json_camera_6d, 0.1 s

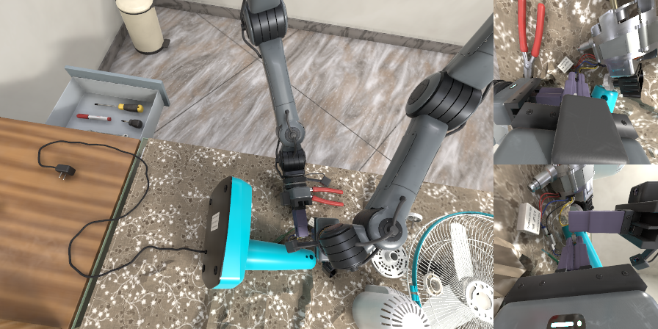R 153 188 666, 11 98 -14, 12 -15 -98, 5. L 196 193 661, 6 18 98, -3 98 -18, 5. Base. Camera 1476, 7 -41 -91
{"right": {"position": [0.153, 0.188, 0.666], "rotation": [0.987, -0.089, 0.135, 0.120, -0.153, -0.981], "gripper": 0.005}, "left": {"position": [0.196, 0.193, 0.661], "rotation": [0.998, 0.017, -0.065, -0.029, 0.984, -0.176], "gripper": 0.005}, "base": [0.000, 0.000, 0.000]}

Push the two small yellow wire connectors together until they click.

{"right": {"position": [0.163, 0.188, 0.666], "rotation": [0.986, -0.104, 0.132, 0.115, -0.153, -0.982], "gripper": 0.000}, "left": {"position": [0.188, 0.191, 0.659], "rotation": [0.998, 0.025, -0.050, -0.034, 0.983, -0.180], "gripper": 0.000}, "base": [0.000, 0.000, 0.000]}
